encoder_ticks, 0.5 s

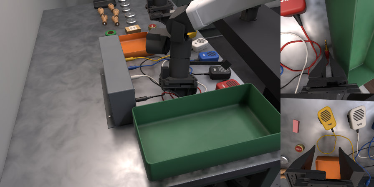R joints 1 28 91 62 92 0, 400 -300 82, -2 -3 -100, -1 100 -3, 75. L joints 31 51 68 63 110 29, 439 117 20, 14 31 -94, 1 95 32, 11. Camera 622 608 526, -6 -75 -66, -99 14 -7
2058,2372,3081,2754,3094,2049,75,2399,2626,2827,2766,3298,2382,11

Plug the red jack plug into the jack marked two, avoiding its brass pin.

2058,2372,3081,2754,3094,2049,75,2432,2654,2738,2806,3222,2006,1
